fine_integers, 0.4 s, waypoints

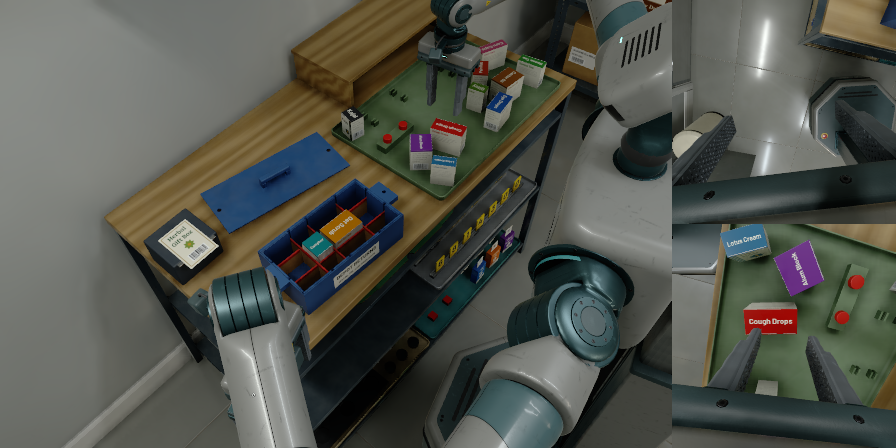R 458 -369 127, 0 1 -100, 99 -15 0, 58. L 391 449 272, 0 0 -100, 9 -100 0, 128. Base. Camera 116 669 1087, 34 -51 -79, -88 -47 -8
45764,-36856,12650,-23732,-20489,-7,5800,39082,44851,27178,-31384,-1340,11,12800,0,0,0

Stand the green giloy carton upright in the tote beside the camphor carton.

42507,-50528,11747,-23143,-21159,93,5800,39092,44835,27181,-31372,-1341,8,12800,5,14,6
